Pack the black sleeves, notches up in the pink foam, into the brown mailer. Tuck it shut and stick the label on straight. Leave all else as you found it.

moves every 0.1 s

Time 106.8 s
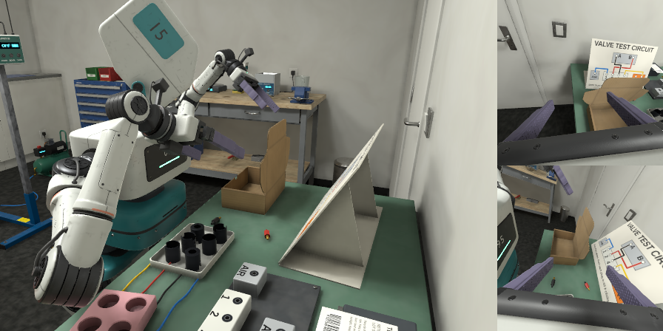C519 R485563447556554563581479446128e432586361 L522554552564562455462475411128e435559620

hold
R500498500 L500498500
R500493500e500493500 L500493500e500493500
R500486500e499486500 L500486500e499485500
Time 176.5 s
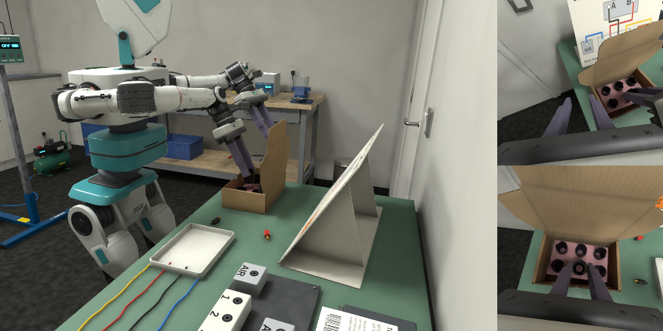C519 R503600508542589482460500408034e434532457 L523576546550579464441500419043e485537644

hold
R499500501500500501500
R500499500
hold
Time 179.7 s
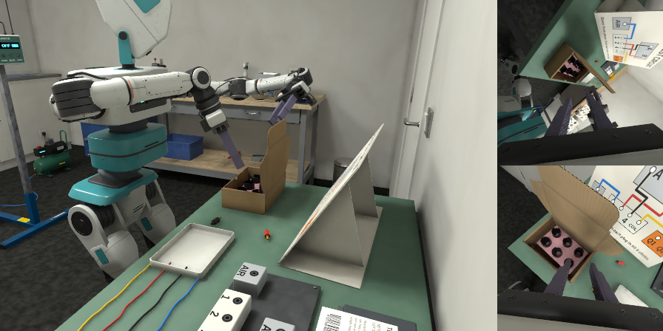C519 R495581485541591507521498402046e409527434 L525562544454545424562454436040e490546629

R503472486498482502500 L509496491496492516500
R504470487498482503500 L509496491495492516500
R504470488499482503500 L509496492495493517500
R504471487499482502500 L510495492495493517500
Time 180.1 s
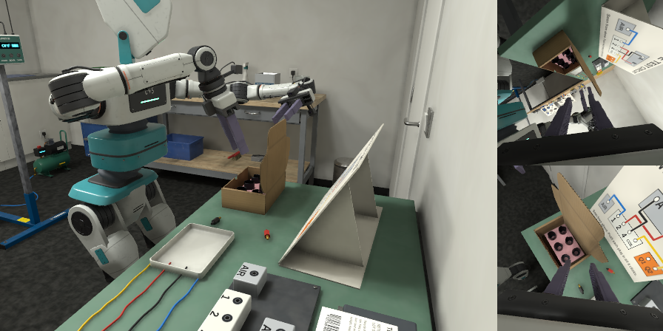C519 R497568479535592516547498412046e409524435 L529560541454528416578469447040e491550625

R504472486498483502500 L510496491496493516500
R504473486498483502500 L510496491496493516500
R505477486499482502500 L510496491495493517500
R508486484499482502500 L510496491495493517500
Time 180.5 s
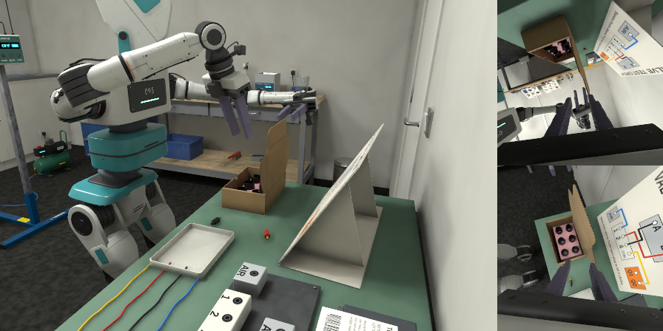C519 R499557473526594523569498428046e413521439 L534558537458511410589487457040e491554622

R510497484499483501500 L508496489496493515500
R512510483500483501500 L501497479497495510500
R515519481501482500500 L493499472498498504500
R517525480501482499500 L494500479
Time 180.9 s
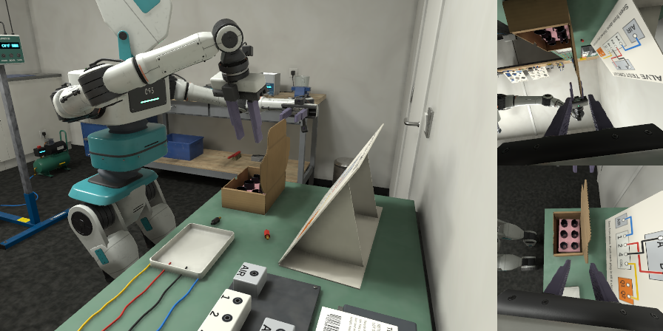C519 R504559465517594530586500450046e422522445 L534557528464500407593500464040e490559621

R516526482501484499500 L498500493
R510517489500490500500
R504506496
hold
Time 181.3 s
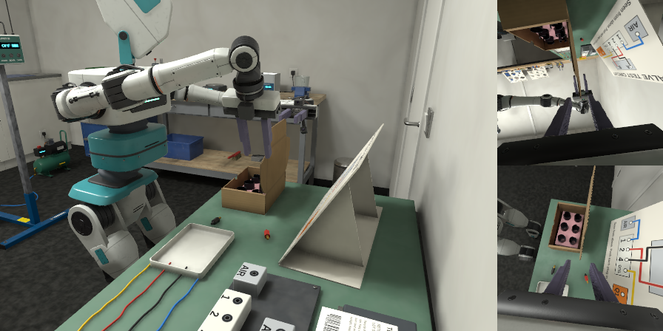C519 R508567460512593534593501464046e429525452 L534557526464500407593500464040e490559621

hold
hold
hold
R501510504 L496500488
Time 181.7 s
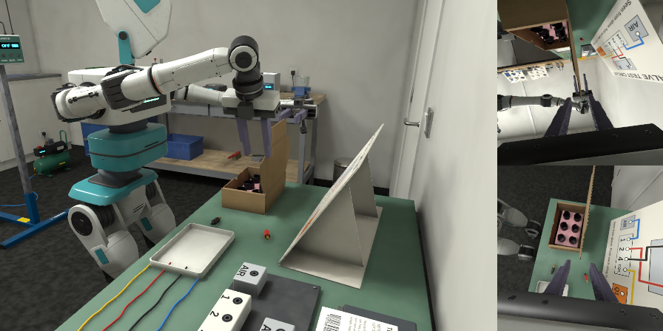C519 R508567460513593533593500464046e429525451 L534557526464500407593499464040e490559621

R503520508 L491500477
R504525508 L489500472
R503524508 L491500475500500501500
R503523509 L494500485
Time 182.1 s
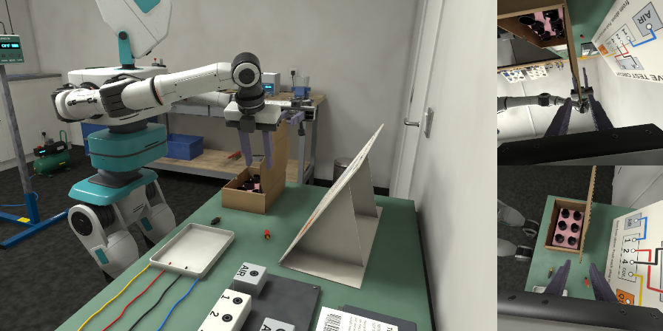C519 R510577464513593533593500464046e428530449 L530557516464500407593500464040e490560617

R503523509
R503524509
R503522508
R502513505
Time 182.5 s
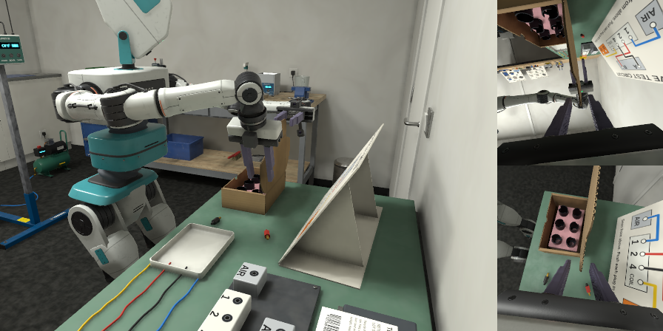C519 R511587468513594533593500464046e428535448 L529557515464500407593500464040e490561617

R501504502
L500500500
R500500500500500500460 L500500500500500500460
R500500500500500500460
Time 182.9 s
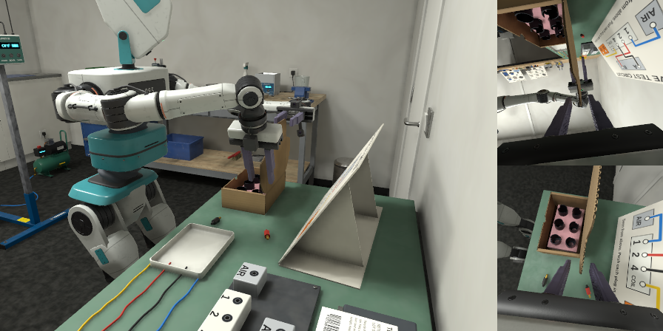C519 R511588468513593533593500464044e428536448 L529557514464500407593500464040e490561617

R500500500500500500460
R500500500500500500467
hold
hold
